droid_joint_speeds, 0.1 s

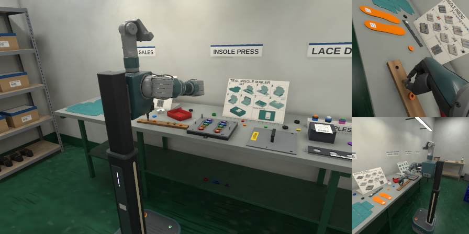R joints 78 8 -100 112 38 -71 74, 392 196 55, 0 0 -100, 76 66 0, 0, tips 15 35 124, 16 57 125, 6 44 72, -9 40 64, -21 39 58. Torso joints 716. Base. Camera -795 -733 603, 81 47 -35, 49 -87 -4

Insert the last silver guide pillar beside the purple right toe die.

[0.01, 0.00, 0.02, 0.00, 0.02, 0.00, -0.01, 1.00, 0.000, 0.000, 0.000, 0.004, -0.014, -0.006, 0.000, 0.001, -0.017, -0.010, 0.000, -0.018, 0.000, 0.000, 0.000, 0.000, 0.000, 0.000, 0.00]
